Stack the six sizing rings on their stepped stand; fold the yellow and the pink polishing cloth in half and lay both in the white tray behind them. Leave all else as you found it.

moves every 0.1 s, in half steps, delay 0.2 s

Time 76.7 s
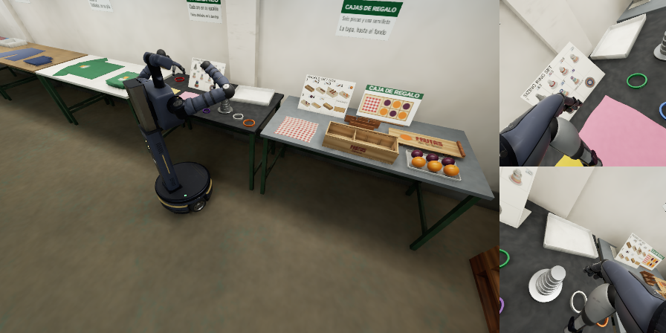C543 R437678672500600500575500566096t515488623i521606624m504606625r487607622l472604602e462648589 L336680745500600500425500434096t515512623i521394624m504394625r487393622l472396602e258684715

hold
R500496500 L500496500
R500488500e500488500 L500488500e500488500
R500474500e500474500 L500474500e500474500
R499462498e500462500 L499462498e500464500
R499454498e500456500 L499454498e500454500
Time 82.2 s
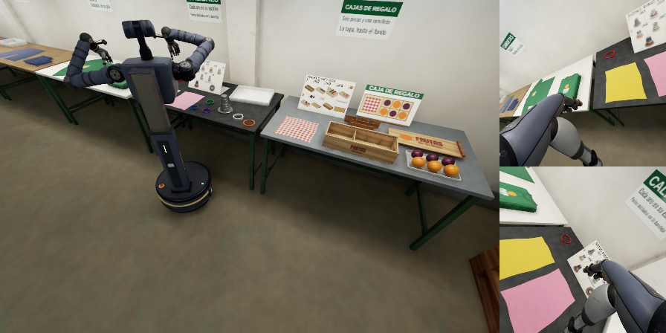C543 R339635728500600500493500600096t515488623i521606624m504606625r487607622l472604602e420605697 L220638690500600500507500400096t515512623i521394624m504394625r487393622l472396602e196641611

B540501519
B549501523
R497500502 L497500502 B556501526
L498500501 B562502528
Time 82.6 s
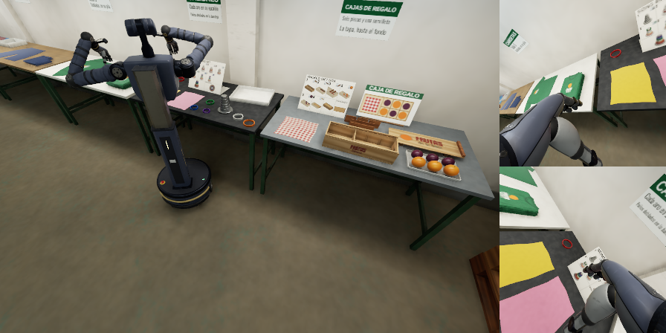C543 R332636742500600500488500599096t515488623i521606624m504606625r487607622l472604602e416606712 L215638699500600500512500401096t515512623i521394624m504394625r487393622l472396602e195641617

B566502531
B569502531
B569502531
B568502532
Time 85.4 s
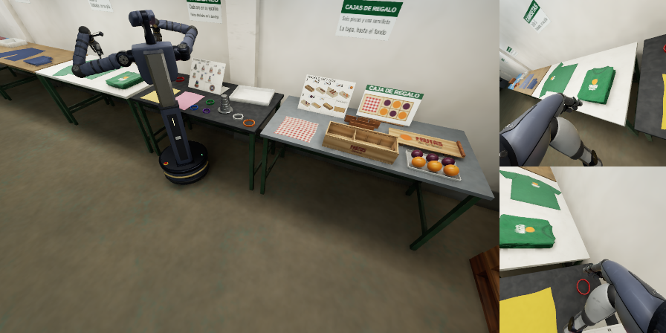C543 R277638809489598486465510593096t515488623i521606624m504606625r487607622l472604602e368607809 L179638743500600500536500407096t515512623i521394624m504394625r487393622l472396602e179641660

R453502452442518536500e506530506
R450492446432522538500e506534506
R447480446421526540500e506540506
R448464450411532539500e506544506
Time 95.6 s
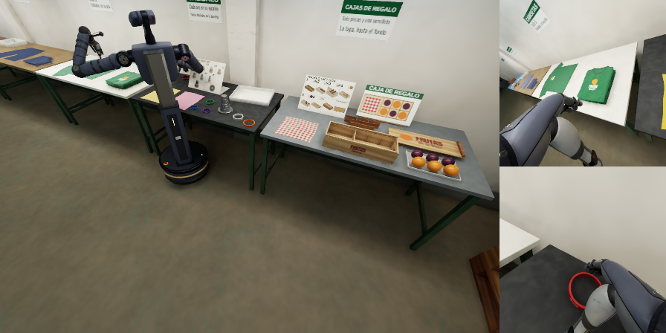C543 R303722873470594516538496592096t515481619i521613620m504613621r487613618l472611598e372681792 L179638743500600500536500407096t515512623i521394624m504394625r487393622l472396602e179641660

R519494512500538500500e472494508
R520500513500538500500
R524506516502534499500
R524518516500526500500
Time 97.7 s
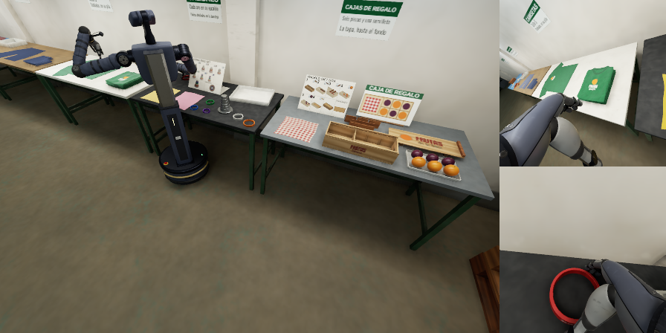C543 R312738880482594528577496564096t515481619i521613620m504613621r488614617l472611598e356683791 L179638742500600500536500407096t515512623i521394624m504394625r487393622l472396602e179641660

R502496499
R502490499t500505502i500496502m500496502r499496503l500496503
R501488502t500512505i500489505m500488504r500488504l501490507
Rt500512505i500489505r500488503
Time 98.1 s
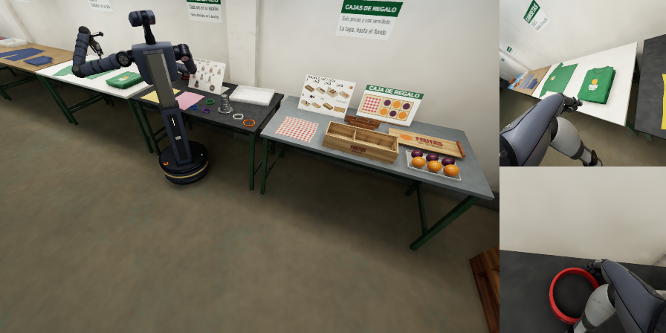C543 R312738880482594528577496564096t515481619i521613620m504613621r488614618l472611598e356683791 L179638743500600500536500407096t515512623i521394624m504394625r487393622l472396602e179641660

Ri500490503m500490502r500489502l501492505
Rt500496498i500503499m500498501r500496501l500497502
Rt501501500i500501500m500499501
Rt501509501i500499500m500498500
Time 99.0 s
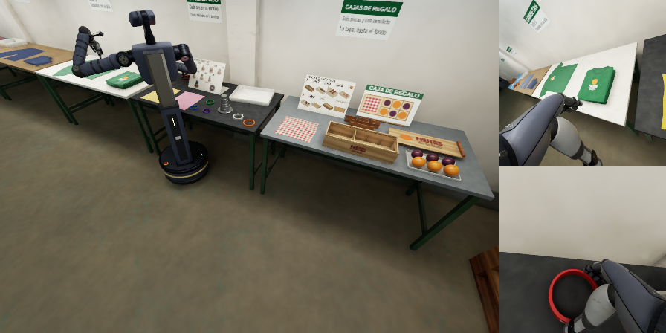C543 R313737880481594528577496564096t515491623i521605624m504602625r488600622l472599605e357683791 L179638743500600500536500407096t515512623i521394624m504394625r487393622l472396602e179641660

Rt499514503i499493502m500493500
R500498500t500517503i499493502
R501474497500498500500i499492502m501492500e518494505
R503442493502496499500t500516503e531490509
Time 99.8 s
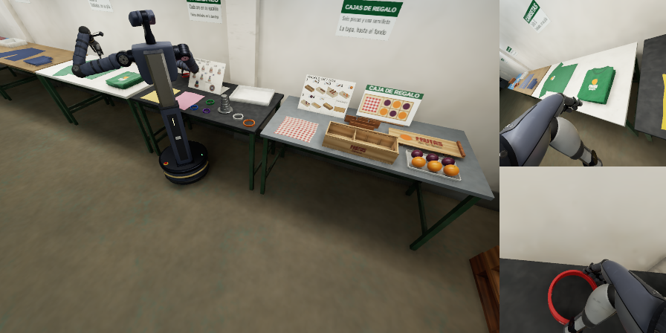C543 R314723878480594528574496567096t515490623i521603625m504600625r488594622l472595607e366681792 L179638743500600500536500407096t515512623i521394624m504394625r487393622l472396602e179641660

R517402470500482500500m501493501e553476509
R516402469500482500500
R518400468500482500500t500515504m501492501
R519402467500480500500t500516503i499492502
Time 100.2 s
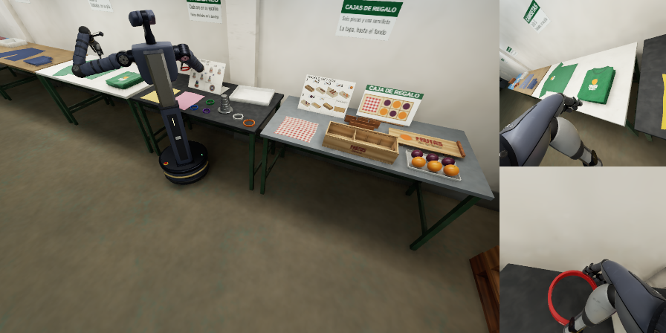C543 R317705872477594525566496575096t515489623i521603625m504600625r488594622l472595607e375678793 L179638743500600500536500407096t515512623i521394624m504394625r487393622l472396602e179641660

R521402466497478499500
R522404460497478499500e541464509
R525408454500474500500m501491500e548464505
R529416449500470500500e550470497
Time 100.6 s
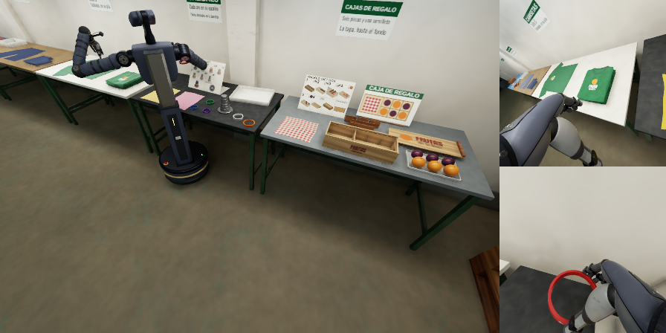C543 R321682863474594521553496585096t515490624i521603625m504600626r488594622l472595607e386671795 L179638743500600500536500407096t515512623i521394624m504394625r487393622l472396602e179641660

R531426445498468501500e556472491
R533438439498466501500
R533458437500464500500
R535474435500464500500
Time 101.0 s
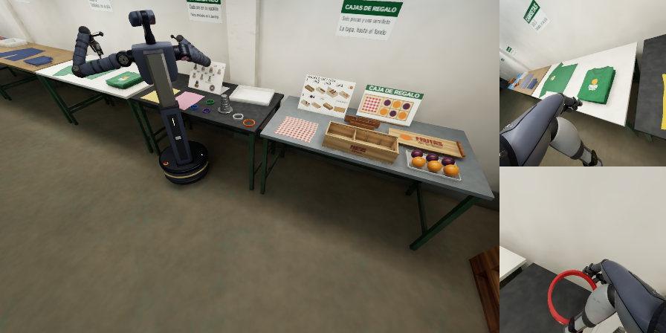C543 R326667853470594516537496593096t515490623i521603625m504600625r488594622l472595607e394666795 L179638743500600500536500407096t515512623i521394624m504394625r487393622l472396602e179641660

R536490437498464501500
R536496437498464501500
R535498435500462500500
R532494438500464500500
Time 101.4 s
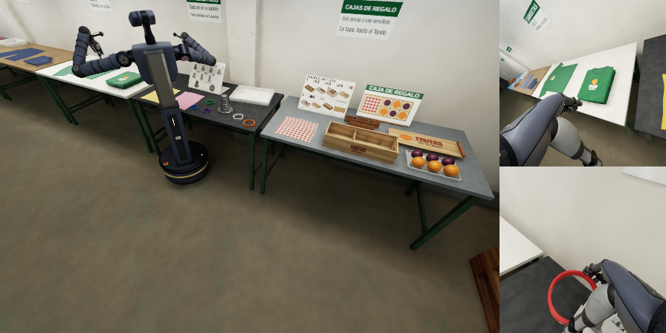C543 R333661839467594508511496599096t515490623i521603625m504600625r488594622l472595607e409663787 L179638743500600500536500407096t515512623i521394624m504394625r487393622l472396602e179641660

R528488447498470501500
R522484460497478499500
R511490479499486498500
R503496493500494500500
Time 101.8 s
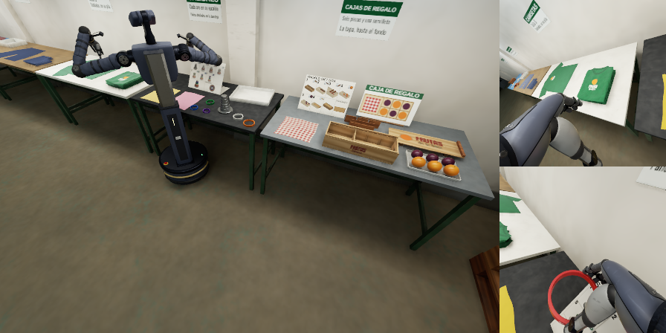C543 R340659826466594499486496599096t515490623i521603625m504600625r488594622l472595607e424657774 L179638743500600500536500407096t515512623i521394624m504394625r487393622l472396602e179641660

R500500500
hold
hold
B499500496
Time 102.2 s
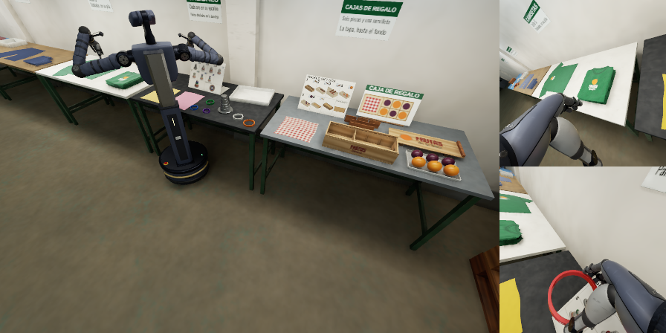C543 R342658823467594497480496598096t515490623i521603625m504600625r488594622l472595607e426656772 L179638743500600500536500407096t515512623i521394624m504394625r487393622l472396602e179641660

B497500488
B494500479
B491500471
L504498500 B489500463
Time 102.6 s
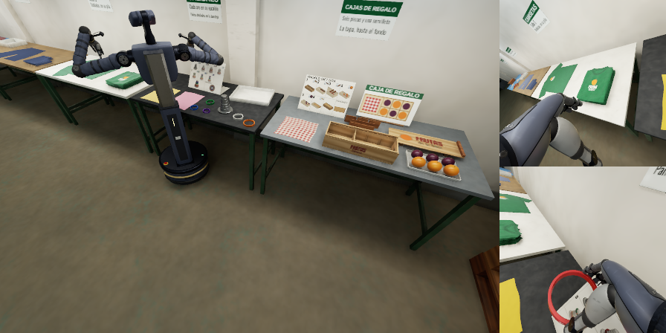C543 R343658823467594497481496598096t515490623i521603625m504600625r488594622l472595607e427656770 L179638744500600500535500406096t515512623i521394624m504394625r487393622l472396602e179641661

R503498498 B487501455
B485501448
R502500499 B483501442
L500500500 B481501437
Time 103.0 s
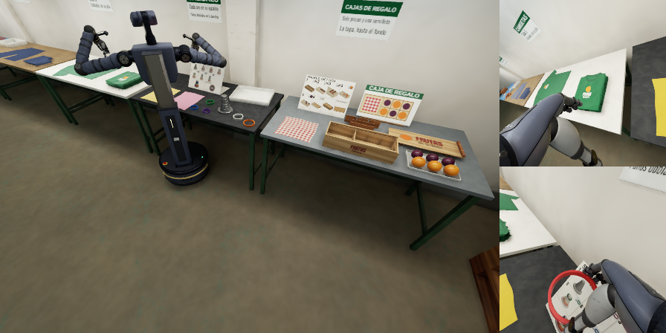C543 R358658815466594501492496600096t515490623i521603625m504600625r488594622l472595607e436656753 L187638754500600500525500403096t515512623i521394624m504394625r487393622l472396602e178641671

R501500497500502500500 B479501431
B478502426
R501498497 L502498499 B477502422
R502498499 B476502420
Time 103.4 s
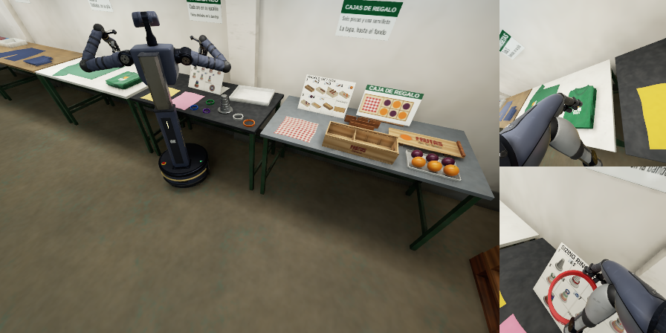C543 R383658797467594507511496599096t515490623i521603625m504600625r488594622l472595607e448656722 L203638769500600500507500400096t515512623i521394624m504394625r487393622l472396602e179641689

B476502419
Rt501515504i498493502 B475502416
B475502416
B475502416
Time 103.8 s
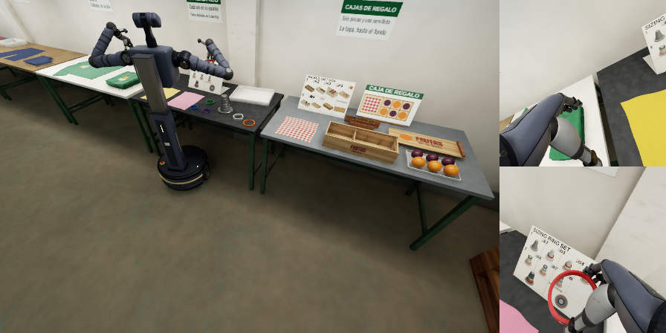C543 R408658768470594515534496594096t515490623i521603625m504600625r488594622l472595607e454656680 L227638784500600500483500401096t515512623i521394624m504394625r487393622l472396602e184641712

B476502418
Rt499514503 B476502420
B477502423
B478502426
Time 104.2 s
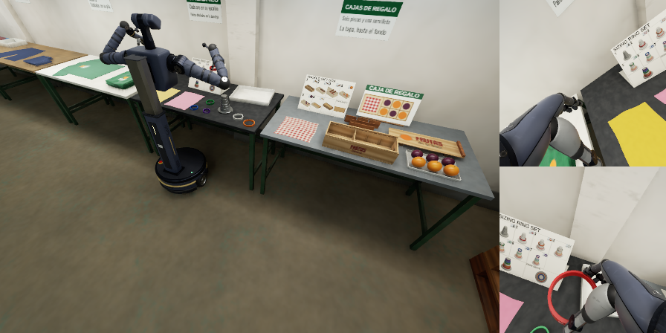C543 R427658732474594522556496582096t515490624i520603625m504599625r488594622l472595607e449656636 L255638792500600500459500409096t515512623i521394624m504394625r487393622l472396602e196641733

B479502431
Rt500515503i499495501 B481502437
B483501444
R499500503 B485501450
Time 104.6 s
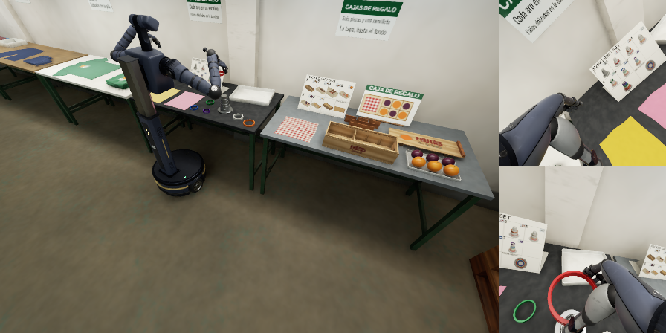C543 R435658697480594527573496568096t515489623i520602625m504599625r488594622l472595607e435656598 L281638793500600500440500420096t515512623i521394624m504394625r487393622l472396602e210641749

L497502502 B487501456
B489501462
Rt500495499i501501499m499506500r500506500l500504498 B492501471
R499500503t500492498i502505498 B494501479
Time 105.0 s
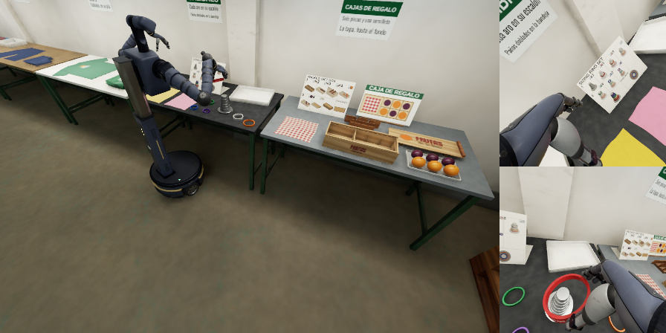C543 R436658672484594530583496556079t515500626i519595627m505593626r488594622l472595607e421656574 L299638791500600500428500430096t515512623i521394624m504394625r487393622l472396602e222641758

R501500502i501501499 B502500506
Ri501506498
Ri500501499
Ri500507498
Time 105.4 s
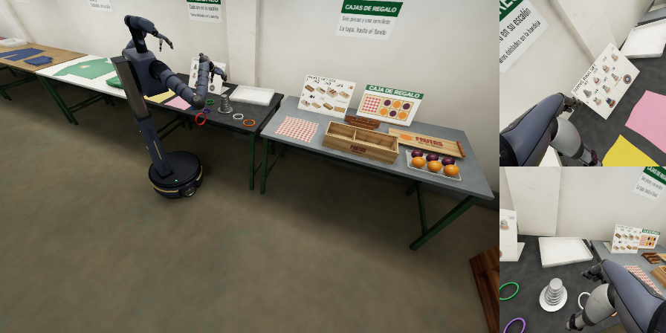C543 R436658663486594531586496551085t515496625i521593628m504598626r487599622l473596606e416656567 L304638789500600500425500434096t515512623i521394624m504394625r487393622l472396602e226641761

Ri500501499
Ri501507498
Ri500502499
Ri501507498
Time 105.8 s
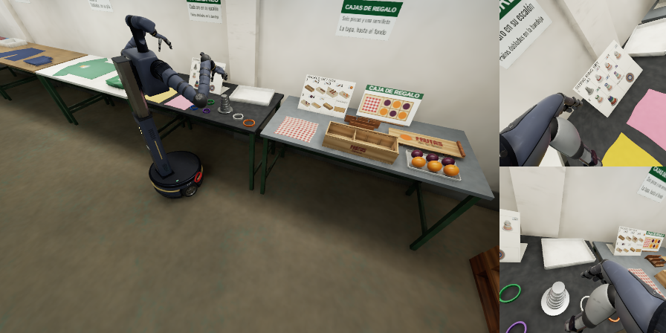C543 R436658667485594530585496553086t515495624i520593628m504599626r488600622l473597606e418656570 L303638791500600500426500433096t515512623i521394624m504394625r487393622l472396602e225641760

Ri500502499
Ri500507498
Ri500502499
Ri500507498
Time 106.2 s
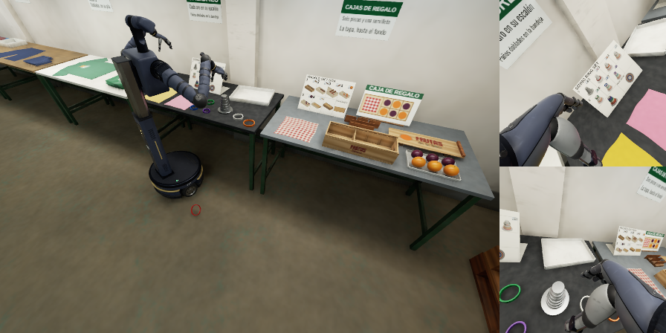C543 R436658667485594530585496553086t515495624i521593628m504599626r488600622l473597606e418656569 L303638791500600500426500433096t515512623i521394624m504394625r487393622l472396602e225641760

Ri500502499
Ri500507498
Ri500502499
Ri501506498
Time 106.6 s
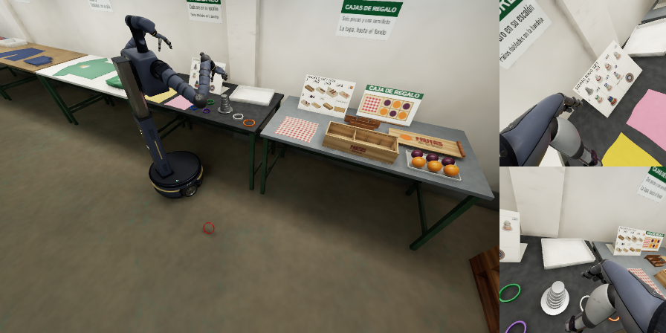C543 R436658667485594530585496553086t515495624i520592628m504599626r488600622l473597606e418656569 L303638790500600500426500433096t515512623i521394624m504394625r487393622l472396602e225641760

Ri500502499
Ri501506498
Ri500502499
Ri500507498
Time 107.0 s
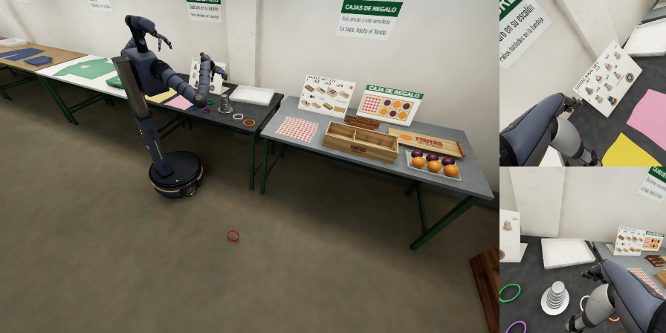C543 R436658666485594530585496553086t515495624i521593628m504599626r488600622l473597606e418656569 L303638790500600500426500433096t515512623i521394624m504394625r487393622l472396602e225641760

Ri500502499
Ri500507498
Ri500502499
Ri500506498
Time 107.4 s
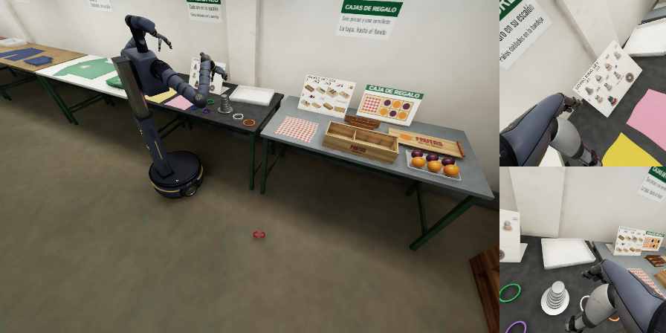C543 R436658667485594530585496553086t515495624i521593628m504599626r488600622l473597606e418656569 L303638790500600500426500433096t515512623i521394624m504394625r487393622l472396602e225641760

Ri500502499
Ri501506498
Ri500502499
Ri501507498
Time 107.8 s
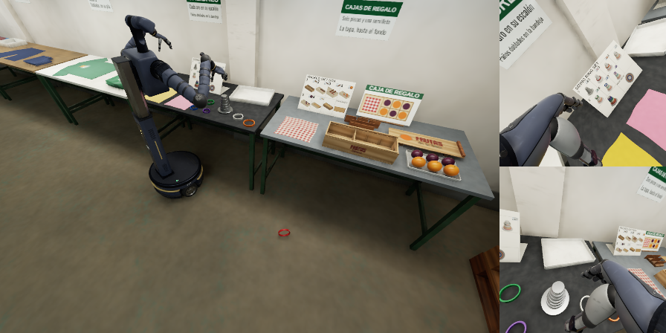C543 R436658667485594530585496553086t515495624i520593628m504599626r488600622l473598606e418656569 L303638790500600500426500433096t515512623i521394624m504394625r487393622l472396602e225641760

Ri500502499
Ri500507498
Ri500502499
Ri500506498
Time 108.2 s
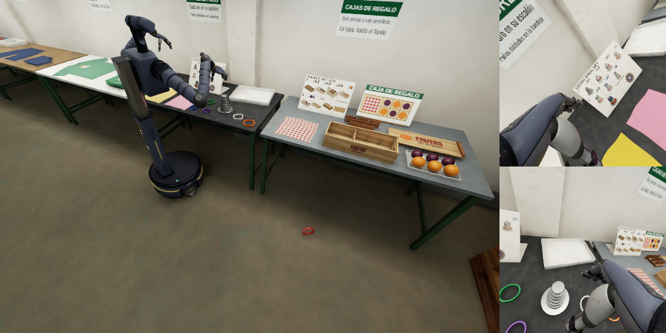C543 R436658667485594530585496553086t515495624i521593628m504599626r488600622l473598606e418656569 L303638790500600500426500433096t515512623i521394624m504394625r487393622l472396602e225641760

Ri500502499
Ri500506498
Ri500502499
Ri501506498
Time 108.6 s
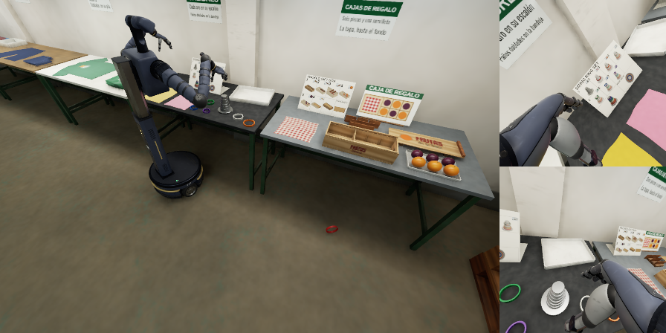C543 R436658667485594530585496553086t515495624i520593628m504599626r488600622l473598606e418656569 L303638790500600500426500433096t515512623i521394624m504394625r487393622l472396602e225641760

Ri500502499
Ri501507498
Ri500502499
Ri500507498
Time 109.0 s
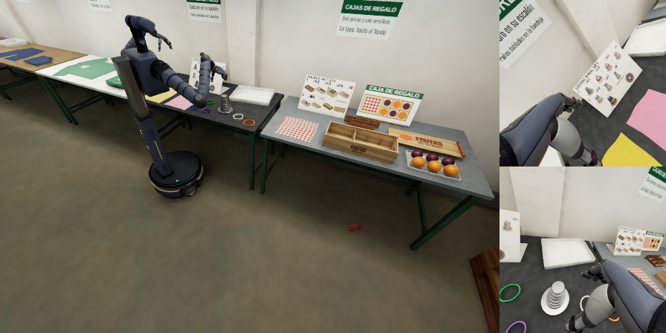C543 R436658667485594530585496553085t515495624i521592628m504599626r488600622l473598606e418656569 L303638790500600500426500433096t515512623i521394624m504394625r487393622l472396602e225641760

Ri500502499
Ri500507498
Ri500502499
Ri500506498
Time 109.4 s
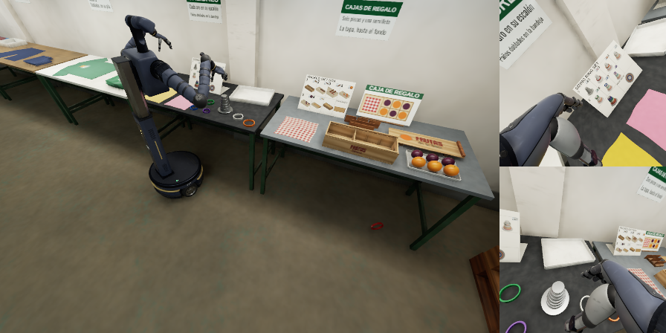C543 R436658667485594530585496553086t515495624i521593628m504599626r488600622l473598606e418656569 L303638790500600500426500433096t515512623i521394624m504394625r487393622l472396602e225641760

Ri500502499
Ri501506498
Ri500502499
Ri501506498
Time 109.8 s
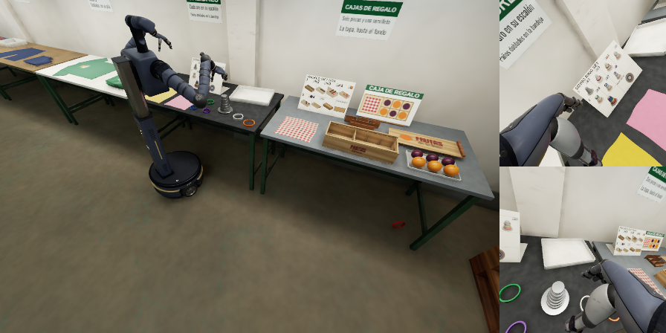C543 R436658667485594530585496553086t515495624i520593628m504599626r488600622l473598606e418656569 L303638790500600500426500433096t515512623i521394624m504394625r487393622l472396602e225641760

Ri500502499
Ri500507498
Ri500502499
Ri500507498
